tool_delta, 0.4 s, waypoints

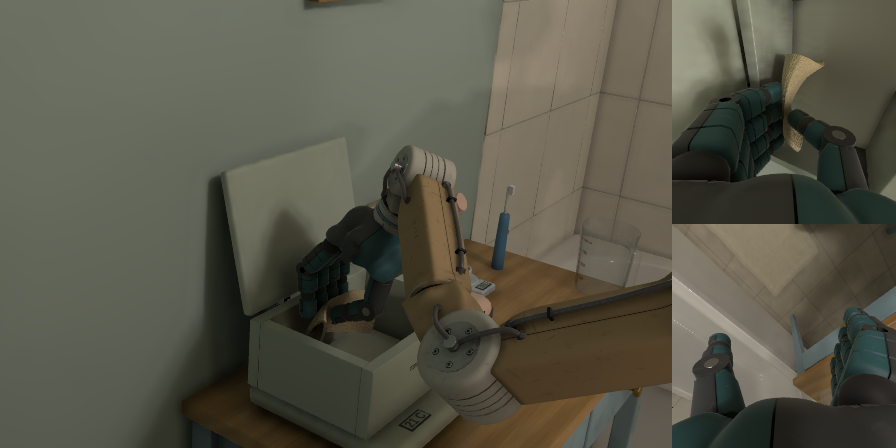R 844 609 1367, 1 100 -1, -99 0 -16, 156, tips 0 -96 181, 43 93 184, 14 93 184, -14 93 184, -43 93 184. L 38 581 1186, -40 88 27, 71 48 -52, 4, tips 0 19 181, 43 -11 185, 14 -11 185, -14 -11 185, -43 -11 185. Camera 1500, 3 36 93, 100 -7 0

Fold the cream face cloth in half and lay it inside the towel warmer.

R500500500500499500500 L506529535500500500496t500489496i500507497m500507497r500507497l500506498
